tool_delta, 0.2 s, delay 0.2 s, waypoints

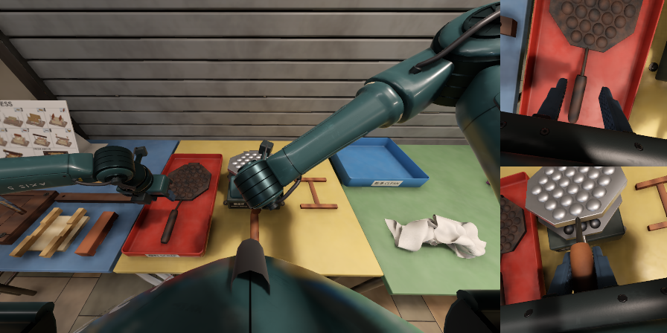R 15 372 284, 1 82 57, 100 0 -1, 26. L -269 430 300, 0 95 30, 100 1 -1, 46. Base. Head 0 45. Camera 567, 0 70 71, 100 0 0

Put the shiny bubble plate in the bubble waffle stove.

R474501527499516500494 L501500501499501500500 B500500500 E499499
